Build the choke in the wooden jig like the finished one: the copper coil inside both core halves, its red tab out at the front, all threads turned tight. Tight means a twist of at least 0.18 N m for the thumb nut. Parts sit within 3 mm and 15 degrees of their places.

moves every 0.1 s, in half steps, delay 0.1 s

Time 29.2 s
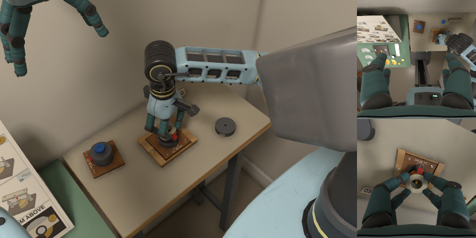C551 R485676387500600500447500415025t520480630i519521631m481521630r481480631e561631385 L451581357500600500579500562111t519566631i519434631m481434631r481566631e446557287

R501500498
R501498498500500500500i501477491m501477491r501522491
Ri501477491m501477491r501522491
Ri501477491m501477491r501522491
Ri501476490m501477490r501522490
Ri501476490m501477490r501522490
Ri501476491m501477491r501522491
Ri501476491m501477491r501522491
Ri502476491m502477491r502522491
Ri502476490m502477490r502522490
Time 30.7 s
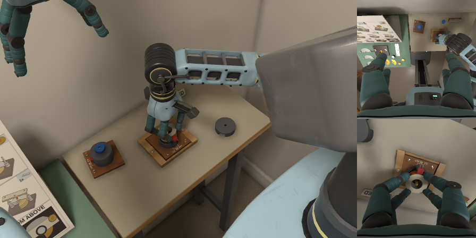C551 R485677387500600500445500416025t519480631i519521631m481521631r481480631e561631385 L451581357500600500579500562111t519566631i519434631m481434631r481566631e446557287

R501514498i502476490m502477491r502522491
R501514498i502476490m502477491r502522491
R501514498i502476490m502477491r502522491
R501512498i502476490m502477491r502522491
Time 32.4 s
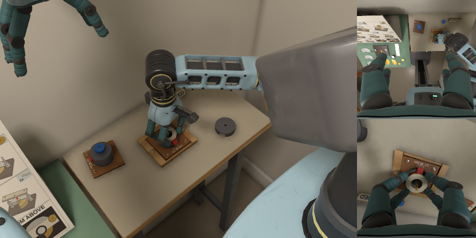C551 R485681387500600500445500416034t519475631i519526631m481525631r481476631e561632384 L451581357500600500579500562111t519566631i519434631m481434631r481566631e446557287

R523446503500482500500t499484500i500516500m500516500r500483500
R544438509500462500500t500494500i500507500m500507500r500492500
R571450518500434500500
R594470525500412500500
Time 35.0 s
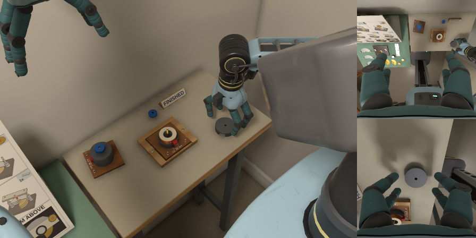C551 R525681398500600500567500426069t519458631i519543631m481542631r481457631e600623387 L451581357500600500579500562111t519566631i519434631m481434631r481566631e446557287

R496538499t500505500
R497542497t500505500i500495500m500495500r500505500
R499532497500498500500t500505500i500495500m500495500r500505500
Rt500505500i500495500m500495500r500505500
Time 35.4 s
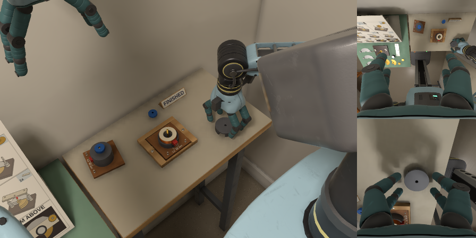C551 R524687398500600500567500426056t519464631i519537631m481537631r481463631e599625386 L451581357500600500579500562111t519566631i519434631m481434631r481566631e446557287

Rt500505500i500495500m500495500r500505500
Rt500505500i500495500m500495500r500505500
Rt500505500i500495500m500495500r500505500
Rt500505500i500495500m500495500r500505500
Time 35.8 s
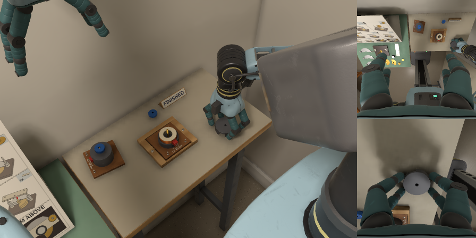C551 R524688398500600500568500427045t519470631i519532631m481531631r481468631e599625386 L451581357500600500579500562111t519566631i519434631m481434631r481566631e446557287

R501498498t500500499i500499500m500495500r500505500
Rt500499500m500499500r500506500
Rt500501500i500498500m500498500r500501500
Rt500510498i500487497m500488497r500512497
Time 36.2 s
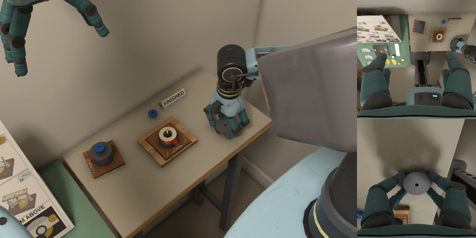C551 R524688398500600500568500427044t519470631i519531632m481529632r481472632e599625386 L451581357500600500579500562111t519566631i519434631m481434631r481566631e446557287

Rt500517495i500475492m500476492r500523492
Rt500521493i500468488m500469488r500531487
Rr500529489
Ri500470489
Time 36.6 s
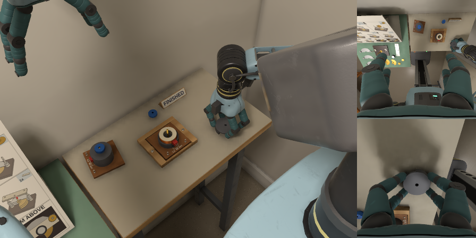C551 R524688398500600500568500427038t519474630i519528631m481527631r481475631e599625386 L451581357500600500579500562111t519566631i519434631m481434631r481566631e446557287

R499496497
R499484497
R499464497502502501500
R493430495502512501500
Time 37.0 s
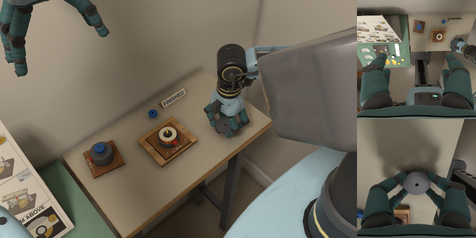C551 R524687398500600500568500427038t519474630i519528631m481527631r481475631e599625386 L451581357500600500579500562111t519566631i519434631m481434631r481566631e446557287

R483406493500526500500
R464410488500552500500
R447430483500578500500
R431458479500598500500
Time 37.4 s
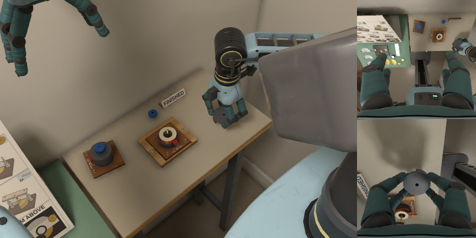C551 R520674397500600500550500413038t519474630i519528631m481527631r481475631e596623388 L451581357500600500579500562111t519566631i519434631m481434631r481566631e446557287

R425478476500608500500
R424492476500612500500
R424496476500614500500
R425498476500614500500
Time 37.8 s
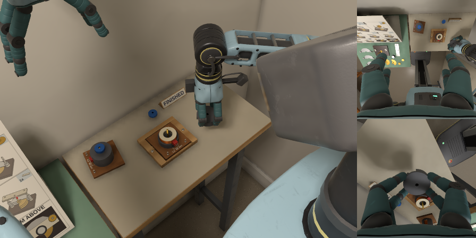C551 R508671394501600500494500400038t519474630i519528631m481527631r481475631e584626389 L451581357500600500579500562111t519566631i519434631m481434631r481566631e446557287

R425498476501614503500
R425498476502614501500
R424498476501614503500
R426498475500612500500
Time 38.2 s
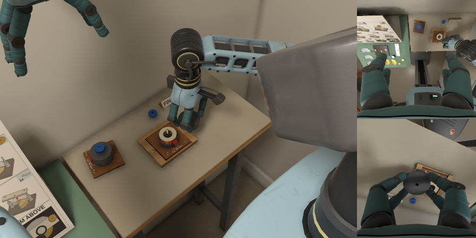C551 R496671390501600500437500422038t519474630i519528631m481527631r481475631e571630387 L451581357500600500579500562111t519566631i519434631m481434631r481566631e446557287

R432500477499606502500
R443500481499586502500
R458500485502564501500
R476498490502540501500
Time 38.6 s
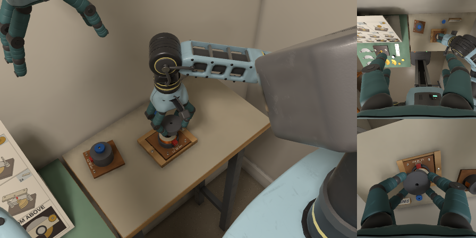C551 R487672388500600500408500462038t519474630i519528631m481527631r481475631e562632384 L451581357500600500579500562111t519566631i519434631m481434631r481566631e446557287

hold
hold
hold
hold
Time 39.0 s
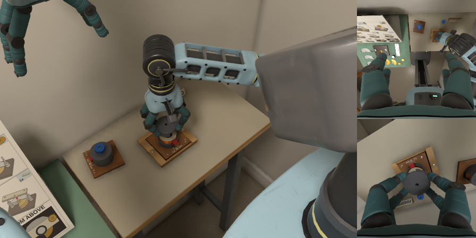C551 R485672387500600500405500470038t519474630i519528631m481527631r481475631e560632384 L451581357500600500579500562111t519566631i519434631m481434631r481566631e446557287

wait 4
R503498499
hold
hold
hold
R503500499500498500500
R503502499500496500500
R503506499500494500500t499518495i501470489m501471489r501527490
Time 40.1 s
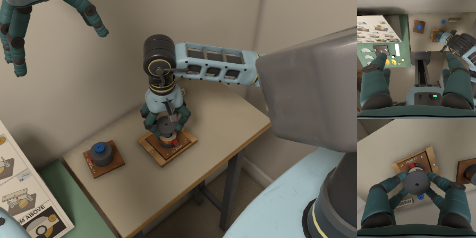C551 R485672387500600500405500469038t519474630i519528631m481527631r481475631e560632384 L451581357500600500579500562111t519566631i519434631m481434631r481566631e446557287

R503510499i501470489m501471489r501527490
R503512499i501470489m501471489r501527490
R503514499i501470489m501471489r501527490
R501514498i501470489m501471489r501527490
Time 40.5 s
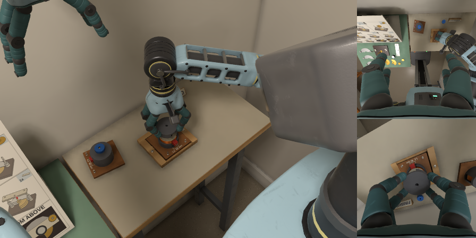C551 R485674387500600500405500467038t519474630i519528631m481527631r481475631e561633384 L451581357500600500579500562111t519566631i519434631m481434631r481566631e446557287

R501514498i501470489m501471489r501527490
R501514498i501470489m501471489r501527490
R501514496i501470489m501471489r501527490
R501514496i501470489m501471489r501527490
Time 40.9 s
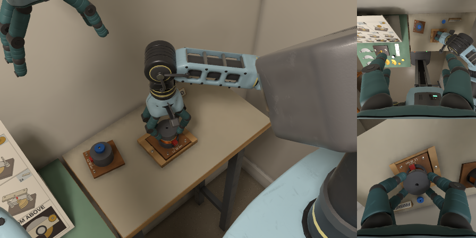C551 R485676387500600500405500467038t519474630i519528631m481527631r481475631e561633383 L451581357500600500579500562111t519566631i519434631m481434631r481566631e446557287

R503514497i502470489m502471489r502527490
R503514499i502470489m502471489r502527490
R501514498i502470489m502471489r502527490
R501514498i502470489m502471489r502527490
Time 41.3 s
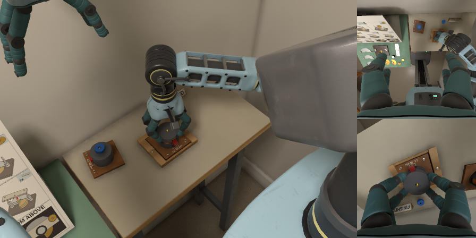C551 R486679387500600500405500468038t519474630i519528631m481527631r481475631e561634383 L451581357500600500579500562111t519566631i519434631m481434631r481566631e446557287

R501514498i502470489m502471489r502527490
R501512498i502470489m502471489r502527490
Ri502470489m502471489r502527490
Ri502470489m502471489r502527490
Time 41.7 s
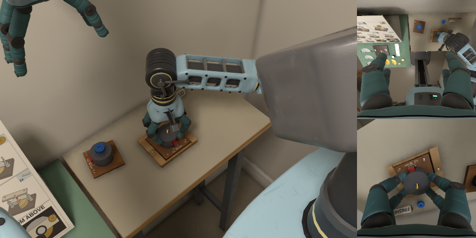C551 R485681387500600500405500468038t519474630i519528631m481526631r481475631e561635383 L451581357500600500579500562111t519566631i519434631m481434631r481566631e446557287

Ri502470489m502471489r502528490
Ri502470489m502471488r502528489
Ri502471489m502471488r502528489
Ri502471489m502471488r502528489
R503504499t499516495i502475491m502475491r502524491
R503502499t499507499i501489498m501489498r501510498
R503500499t500499500i500501500m500501500r500499500
Rt500497500i500503500m500503500r500497500
R501496498t500496500i500504500m500504500r500496500
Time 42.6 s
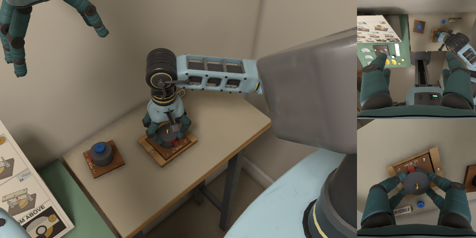C551 R485681387500600500405500468041t519472631i519530631m481528631r481473631e561635383 L451581357500600500579500562111t519566631i519434631m481434631r481566631e446557287

R501484498t500491500i500509500m500509500r500490500
R501466498t499490500i500509500m500510500r500489500
R495448513500492500500t499494500i500505500m500506500r500493500
R486438535500482500500i500501500
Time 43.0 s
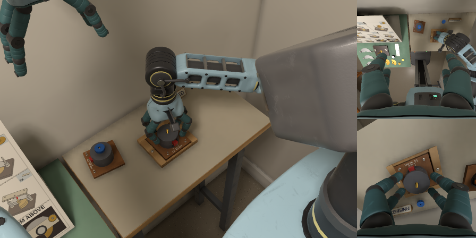C551 R485678387500600500405500467058t519463631i519538631m481536631r481464631e561633383 L451581357500600500579500562111t519566631i519434631m481434631r481566631e446557287

R473450560500468500500
R465472581500458500500
R462508588500454500500
R465540587502456501500
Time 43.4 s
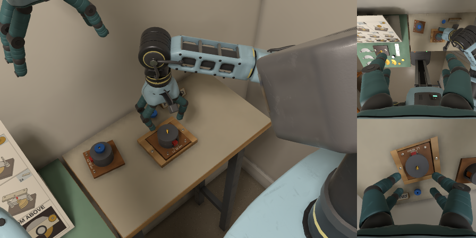C551 R481671397500600499412500452059t518462631i519538631m481537631r481463631e555627384 L451581357500600500579500562111t519566631i519434631m481434631r481566631e446557287

R474556565502466501500
R484560539
R493544519
R500528506
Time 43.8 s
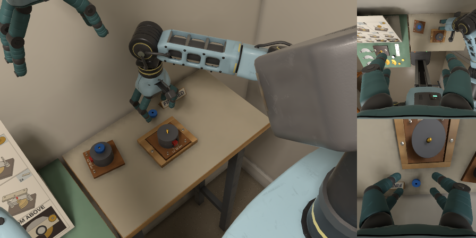C551 R477679407501600499422500438059t518462631i519538631m481537631r481463631e549626382 L451581357500600500579500562111t519566631i519434631m481434631r481566631e446557287

hold
hold
R501500498
hold
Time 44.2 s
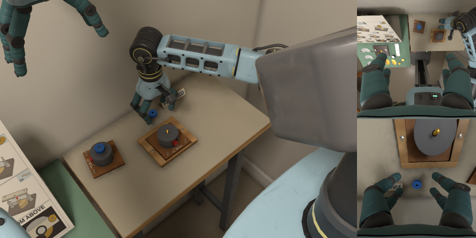C551 R477682407500600500422500437059t518462631i519538631m481537631r481463631e549627382 L451581357500600500579500562111t519566631i519434631m481434631r481566631e446557287

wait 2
R501500498t500510500i500490500m500490500r500510500
R501504498t500512500i500488500m500488500r500512500
R501506498t500505500i500495500m500496500r500504500
R501508498t500505499i500491498m500491498r500509498
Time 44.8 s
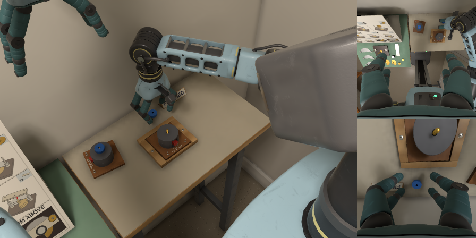C551 R477682407500600500422500437042t518471631i519530631m481529631r481471631e549627382 L451581357500600500579500562111t519566631i519434631m481434631r481566631e446557287

R501516498t500503500i500496500m500496500r500504500
R501524498t500506499i500490498m500490498r500510498
R501530498t500502501i500499501m500499501r500501501
R501532498t500506499i500491498m500490498r500510498
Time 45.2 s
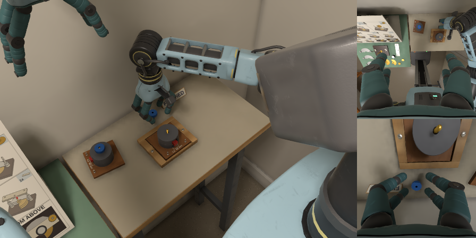C551 R476685407500600500422500437031t518476630i519523630m481523630r481477630e549628381 L451581357500600500579500562111t519566631i519434631m481434631r481566631e446557287

R501524498t500499501i500503501m500503501r500497501
hold
hold
hold
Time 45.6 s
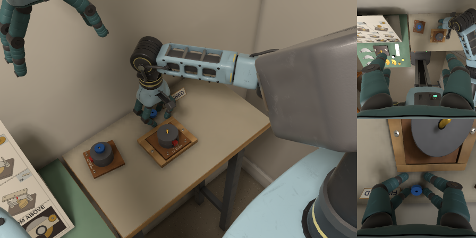C551 R476689408500600500422500437031t518476631i519524630m481523631r481477631e548629381 L451581357500600500579500562111t519566631i519434631m481434631r481566631e446557287

hold
Rt500505500i500496500m500495500r500505500
Rm500495500r500505500
Rt500505500m500495500
Rt500505500i500496500m500495500r500505500
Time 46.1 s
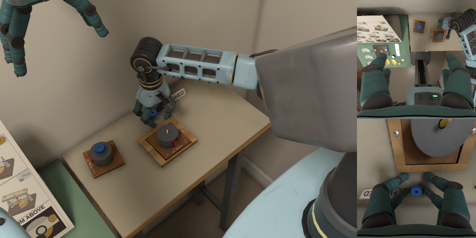C551 R476689408500600500422500437026t518479631i519522631m481521631r481479631e548629381 L451581357500600500579500562111t519566631i519434631m481434631r481566631e446557287

Ri500496500m500496500r500504500
Ri500496500m500499500r500501500
Rt500502500m500496499r500504499
Rt500507497i500490496m500487495r500512495
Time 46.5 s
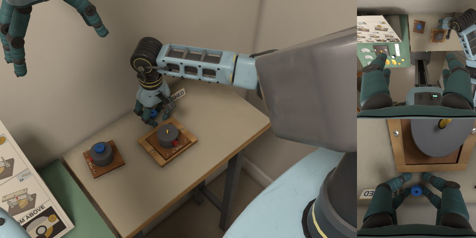C551 R476689408500600500422500437018t518483631i519518631m481519631r481480631e548629381 L451581357500600500579500562111t519566631i519434631m481434631r481566631e446557287

Rt500512495i500483493m500480492r500520492
Rt500498500i500500501m500498500r500503500
Ri500506503m500498500
Rm500497500
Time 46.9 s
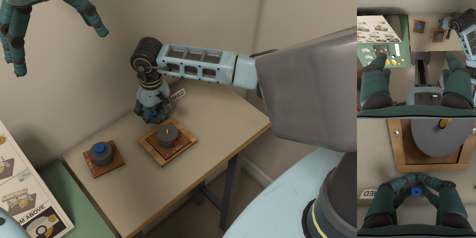C551 R476689408500600500422500437004t518489629i519509628m481519631r481481631e548629381 L451581357500600500579500562111t519566631i519434631m481434631r481566631e446557287

Rr500504500
Rm500495500r500505500
Rm500495499r500506499
Rm500494499
Rr500506498
R503498499r500507498
R503484499m500493498
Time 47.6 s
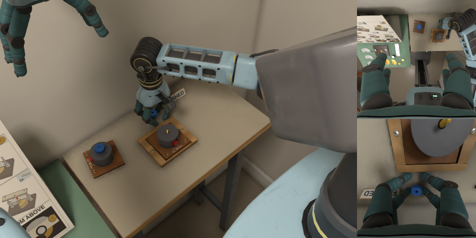C551 R476689408500600500422500437016t518483631i519516631m481519632r481481632e548629381 L451581357500600500579500562111t519566631i519434631m481434631r481566631e446557287

R503464497500498500500r500507498
R502430494500488500500m500492497r500508497
R503404493500472500500
R504410489500444500500m500491497
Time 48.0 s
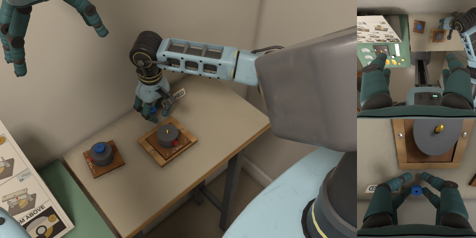C551 R477681407500600500425500433016t518483631i519516631m481519632r481482632e549626382 L451581357500600500579500562111t519566631i519434631m481434631r481566631e446557287

R504430484500418500500r500509497
R506460481500398500500m500490497
R506480479500390500500
R506492479500386500500r500510496
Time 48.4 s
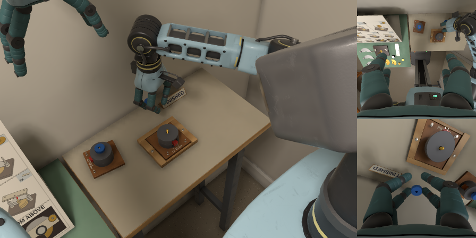C551 R477672405500600500465500406016t518483631i519516631m481519632r481482632e551622385 L451581357500600500579500562111t519566631i519434631m481434631r481566631e446557287

R506496479500386500500m500489496
R506498479500384500500
R507500477500384500500m500488496r500511497
R507500477501384498500m500488496
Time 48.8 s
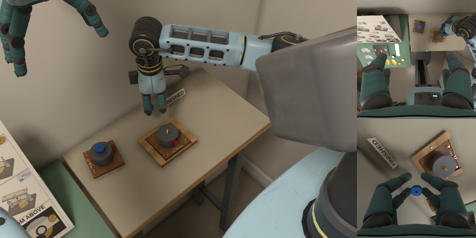C551 R478672402500600500525500403016t518483631i519516631m481518632r481482631e553621386 L451581357500600500579500562111t519566631i519434631m481434631r481566631e446557287

R506500479501384498500r500512496
R506500479500384500500
R506500479500384500500m500487495
R506500479500384500500r500513495
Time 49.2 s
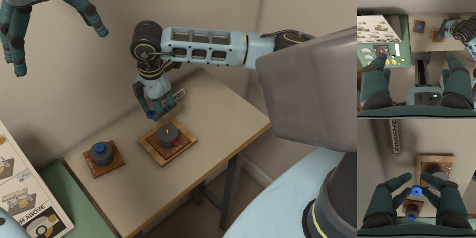C551 R479672399500600500577500436016t518483631i519516631m481518632r481482632e554620387 L451581357500600500579500562111t519566631i519434631m481434631r481566631e446557287

R506498479500384500500
R506498479500386500500m500487495
R507500477500386500500m500486495r500514495
R506500479500386500500
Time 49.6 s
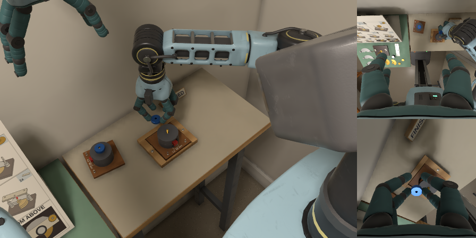C551 R479672396500600500600500493016t518483631i519516631m481518631r481482631e556619388 L451581357500600500579500562111t519566631i519434631m481434631r481566631e446557287

R506500479500384500500
R506498479500384500500m500485495r500515495
R506498479500384500500
R506500479501384498500
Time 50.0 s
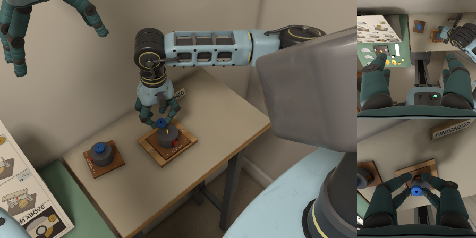C551 R480672393500600500589500545016t518483631i519516631m481518631r481482631e557618388 L451581357500600500579500562111t519566631i519434631m481434631r481566631e446557287

R506500479501384498500m500484494r500516494
R505500478500384500500
R506498479500384500500
R506498479498384499500r500517494
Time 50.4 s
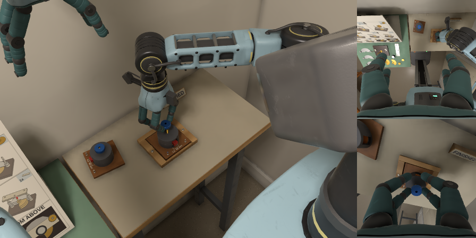C551 R481672390500600501539500592016t518483631i519516631m481518631r481482631e558617389 L451581357500600500579500562111t519566631i519434631m481434631r481566631e446557287

R506500479500386500500m500483493
R506500479500386500500
R506500479500386500500r500517494
R506498479500388500500r500518493
